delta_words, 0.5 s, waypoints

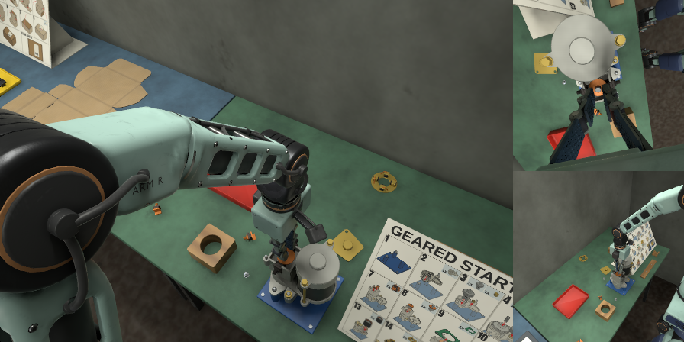R -10 687 332, -1 100 -1, -58 -1 -82, 16. Base. Camera 1719, -8 79 61, 100 10 0

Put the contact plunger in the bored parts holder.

R right 1 down 18 B500500500
